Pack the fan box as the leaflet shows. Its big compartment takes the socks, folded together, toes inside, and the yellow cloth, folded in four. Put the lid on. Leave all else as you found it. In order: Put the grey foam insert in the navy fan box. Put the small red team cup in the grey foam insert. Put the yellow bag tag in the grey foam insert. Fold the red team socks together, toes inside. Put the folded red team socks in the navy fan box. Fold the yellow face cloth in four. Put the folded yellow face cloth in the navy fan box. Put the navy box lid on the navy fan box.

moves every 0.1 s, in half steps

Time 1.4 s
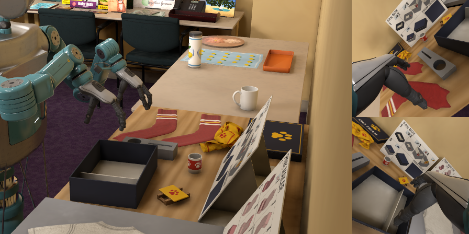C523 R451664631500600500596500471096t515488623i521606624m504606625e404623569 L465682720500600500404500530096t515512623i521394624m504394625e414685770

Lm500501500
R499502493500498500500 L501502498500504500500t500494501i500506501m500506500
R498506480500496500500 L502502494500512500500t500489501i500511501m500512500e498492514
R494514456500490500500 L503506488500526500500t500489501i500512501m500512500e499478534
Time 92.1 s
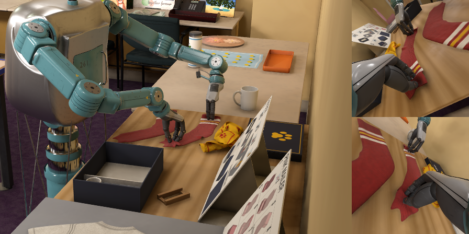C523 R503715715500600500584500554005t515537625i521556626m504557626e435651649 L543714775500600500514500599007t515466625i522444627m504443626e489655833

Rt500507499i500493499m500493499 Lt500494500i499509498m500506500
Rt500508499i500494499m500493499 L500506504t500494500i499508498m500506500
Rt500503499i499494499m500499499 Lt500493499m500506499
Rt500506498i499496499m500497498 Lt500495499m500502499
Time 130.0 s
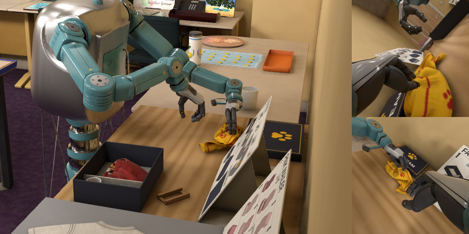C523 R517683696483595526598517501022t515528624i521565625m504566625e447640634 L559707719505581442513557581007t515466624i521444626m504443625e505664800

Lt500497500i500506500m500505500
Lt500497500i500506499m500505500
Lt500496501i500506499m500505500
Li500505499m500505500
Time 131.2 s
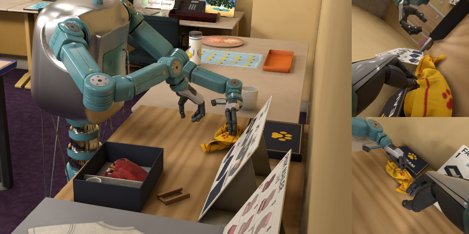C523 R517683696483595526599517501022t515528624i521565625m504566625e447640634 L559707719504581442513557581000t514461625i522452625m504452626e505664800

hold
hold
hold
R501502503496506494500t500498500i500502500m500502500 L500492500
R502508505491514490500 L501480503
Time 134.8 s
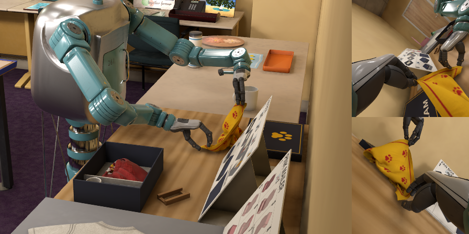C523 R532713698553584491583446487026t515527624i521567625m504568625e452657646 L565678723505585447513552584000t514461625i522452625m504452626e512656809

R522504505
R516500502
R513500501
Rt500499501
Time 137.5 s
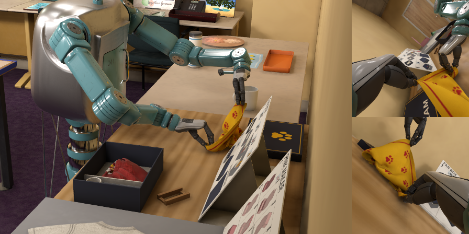C523 R536713700554584491583445486000t516540626i522554626m504553627e454657649 L565678723505585447513552584000t514461625i522452625m504452626e512656809

R502488501499494502500 L499494502
R502472501499488502500 L500486506502500501500
R504448500497480501500 L502474512
R506430500497470503500e499436456 L502466516502500501500
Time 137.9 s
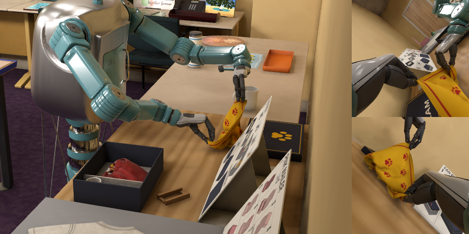C523 R537705700554584496584446496000t516540626i522554626m504553627e454653645 L565675724505585448513551585000t514461625i522452625m504452626e513655810

R509416499496464505500e498420452 L502460520504500502500
R511414500498460506500e495416455 L502458527
R514416502497456507500e495414461 L501460535504502500500
R516420502495450507500e498406469 L503462545
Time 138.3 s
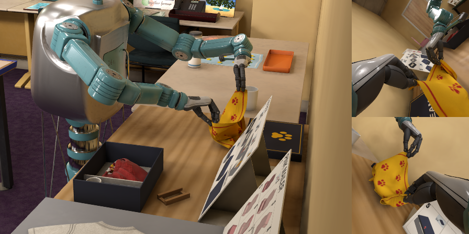C523 R539688700549587509584450523000t516540626i522554626m504553627e453636636 L566666731505587450513549586000t514461625i522452625m504452626e514652815

R521422502495444507500 L504462552504502502500
R524424504495442507500 L505462556
R526422504497442507500 L503462560504500502500
R526422506496442509500 L503464560504502502500
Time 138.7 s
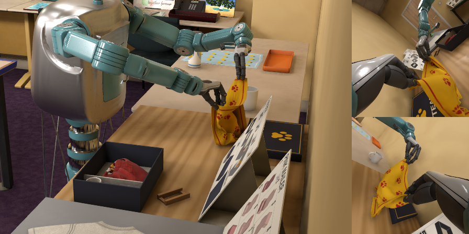C523 R544672702538589524569455557000t516540626i522554626m504553627e456614635 L566658743504588452513547587000t514461625i522452625m504452626e515649823

R526420506494442508500 L503464560504502502500
R526420504495442507500e547418563 L505464561504502502500
R526422506495440507500e547466559 L504464558504502500500e501474535
R523428507494440508500e553502559 L505464556504502500500e501482518
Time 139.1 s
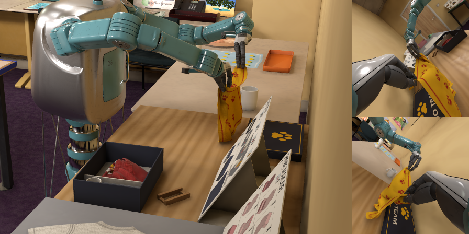C523 R549656703522592533541461583000t516540626i522554626m504552627e466596647 L567651755503589455514544588000t514461625i522452625m504452626e516645830

R521434507494446508500e557514565 L504466554504500502500e499474528
R520442504494452508500 L502474548503500503500
R518450503495462507500 L503476540504500502500
R512464503497472503500 L503482529
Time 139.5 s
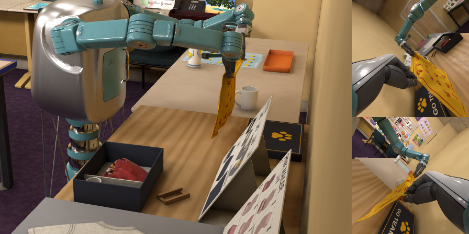C523 R552644705506594534514466593000t516540626i522554626m504553627e478600663 L568645765502590457514543589000t514461625i522452625m504451626e516640834

R505480498499484502500 L502490516
hold
R501498498 L501500503
R501498498
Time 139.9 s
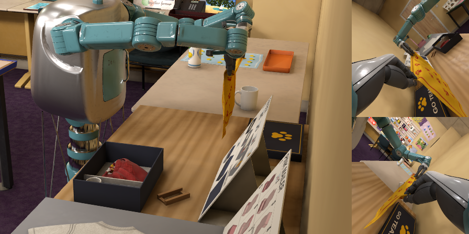C523 R552643705503594534510466593000t516540626i522554626m504553627e482604670 L568644766502590457514543589000t514461625i522452625m504451626e516639835

hold
hold
hold
hold
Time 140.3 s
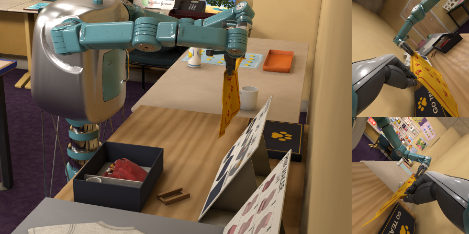C523 R552643705503594534510466593000t515540626i522554626m504554627e482604670 L568644766502590457514543589000t514461625i522452625m504451626e516639835

hold
hold
hold
hold
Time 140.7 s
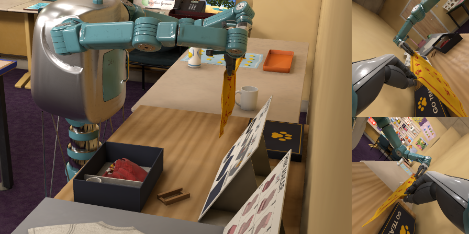C523 R552643705503594534510466593000t515540626i522554626m504554627e482604670 L568644766502590457514543589000t514461625i522452625m504451626e516639835

hold
hold
hold
hold
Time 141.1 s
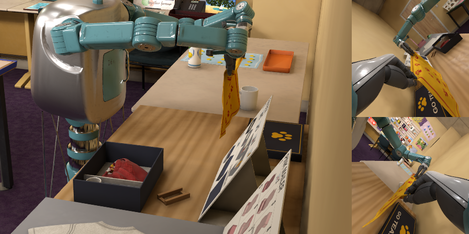C523 R552643705503594534510466593000t515540626i522554626m504554627e482604670 L568644766502590457514543589000t514461625i522452625m504451626e516639835

hold
hold
hold
hold
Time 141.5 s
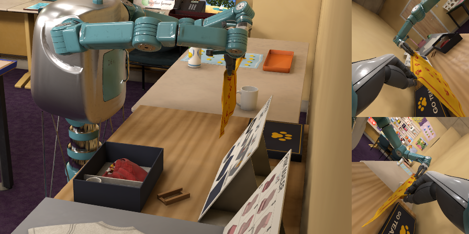C523 R552643705503594534510466593000t515540626i522554626m504554627e482604670 L568644766502590457514543589000t514461625i522452625m504451626e516639835

hold
hold
hold
R494512500 L492514503
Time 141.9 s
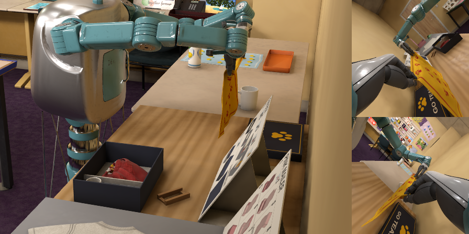C523 R552643705503594534510466593000t515540626i522554626m504553627e482604670 L568644766502590457514543589000t514461625i522452625m504451626e516639835

R484530502e483496458 L482530506
R466552508 L464552509
R449566513 L447570513
R430572516 L430576518
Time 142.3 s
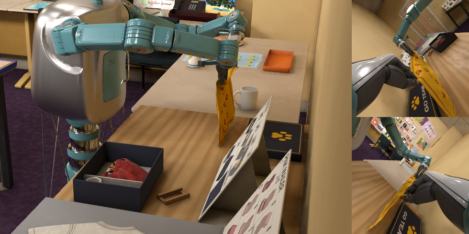C523 R544654707503594534510466593000t516540626i522554626m504553627e477603659 L560656768502590457514542590000t514461625i522452625m504451626e510647842

R419572518 L420574521
R412570518 L415570521
R412570520 L413570522e427524567
R412570520 L411572521e426516564
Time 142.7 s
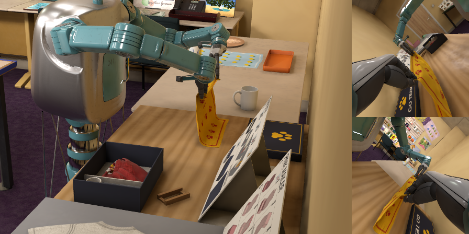C523 R527669711504594534510466593000t515540626i522554626m504553627e468603647 L542671773502590457514542590000t514461625i522452625m504451626e496655855

R412570520 L413570522e425510560
R414568520 L415570521
R421562519 L422564520
R438546513 L439548516
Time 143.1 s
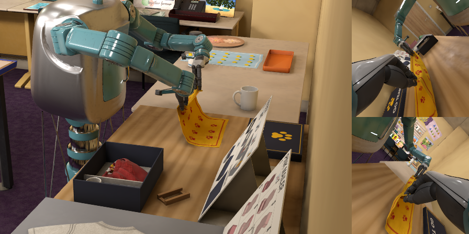C523 R510682715504594534510466593000t515540626i522554626m504553627e462608640 L526684777502590457514542589000t514461625i522452625m504451626e481656866

R459530509 L459532511
R480516502 L481516505
hold
R498500499
hold
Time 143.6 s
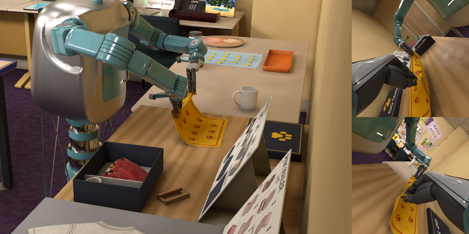C523 R506685716504594534510466593000t515540626i522554626m504553627e460610638 L522687778502590457514543589000t514461625i522452625m504451626e477656869

hold
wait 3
R512504498 L511504500
R528510496 L524510499
R550518495 L547518496
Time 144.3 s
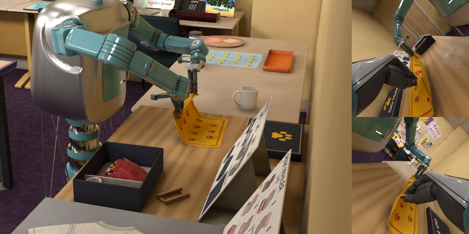C523 R509686716504594534510466593000t515540626i522554626m504553627e461611639 L524688777502590457514543589000t514461625i522452625m504451626e478657867

R570526492498500499500 L565526495
R581536493496500500500 L574534494504500500500
R581544493491500501500 L572540493510498498500
R576552495487498501500 L568546494514496497500
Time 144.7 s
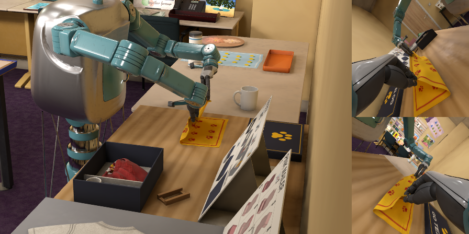C523 R524693715503595532510468594000t515540626i522554626m504554627e471618648 L539695776502591459514540590000t514461625i522452625m504451626e486662857

R571558495482498501500 L565552495518496499500
R567560495482498501500 L561554495516496498500
R562556496486498498500 L554552494514496497500
R550552495490500498500 L543548496510496498500
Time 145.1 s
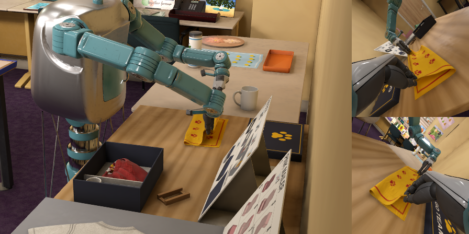C523 R538705714501598521507479597000t515540626i522554626m504554627e480628665 L551706775504595469512530595000t514461625i522452625m504451626e494664847

R537546494 L531544498
R524534495 L520534500
R515522495 L513522501
R508510497 L506510502
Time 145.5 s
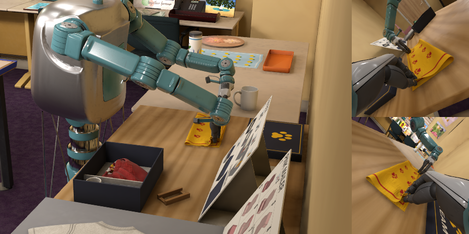C523 R544713713502598519508481598000t515540626i522554626m504554628e482639677 L556713774504596471512529595000t514461625i522451625m504451626e497665841

hold
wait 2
Rt500511496i499493497m500494496 Lt502489496i499505498m501503498
Rt500501499i499502499m500503498 Lt501499498i500495500m500494499
Rt500489499i499513500m500511498 Lt501511499i500484501m500484500
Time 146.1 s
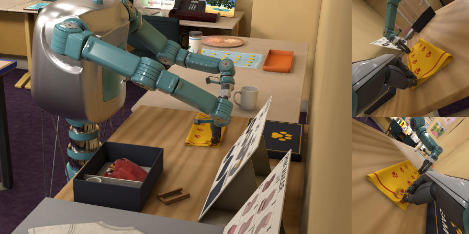C523 R544713713502598519508481598000t515540625i522555626m504555627e482639678 L556713774505596471512528595000t514462625i522451625m504450626e497665841

Rt500484499i500515500m500514499 Lt501514500i500480501m500486500
R500500500t500485499i500512500m500512499 Lt501513500i499483500m500486500
Rm500506500 Li499491499
Rt500497500i500501500m500501500
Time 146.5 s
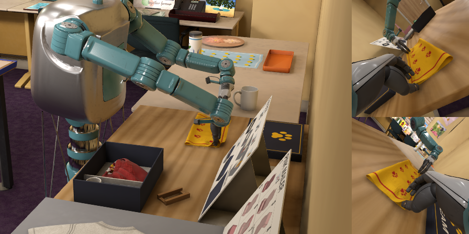C523 R544713713502598519508481598029t515525624i521569626m504569625e482639678 L556713775505596471511528595027t515474624i521431626m504432625e497665841

Li500500499
hold
hold
Lt500502500
hold
hold
Lt501501501
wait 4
R501498498
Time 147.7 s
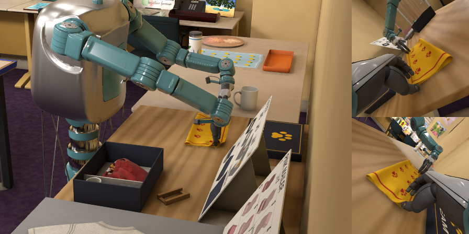C523 R544713713502598519508481598030t515524624i521569626m504569625e482639678 L556713775505596471511528595029t515475625i521431625m504431625e497665841

R499496493 L502500501
R496486488 L502496505
R496472483 L504488512
R496458488499502502500e494464452 L504474517
